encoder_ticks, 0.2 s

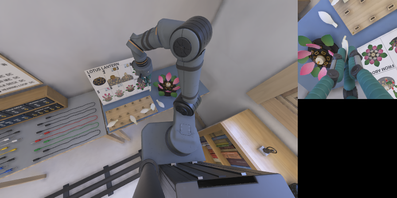R joints 14 -61 12 112 -29 73 4, 433 138 203, 4 -16 -99, -45 88 -16, 7. Torso joints 691. Base. Head -4 61. Camera 5 164 759, 48 -3 -88, -7 -100 0
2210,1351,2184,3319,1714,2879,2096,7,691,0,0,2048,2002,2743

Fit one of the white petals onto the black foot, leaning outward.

2285,1382,2201,3338,1711,2791,1954,0,691,0,0,2048,2001,2742
